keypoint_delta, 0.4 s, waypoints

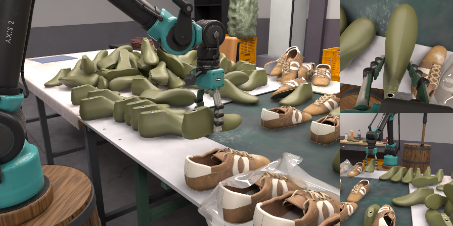R 102 329 896, 1 100 0, 56 0 -83, 64. Camera 415, -1 31 95, 100 4 0

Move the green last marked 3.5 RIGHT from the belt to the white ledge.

R427523463504500492489500504
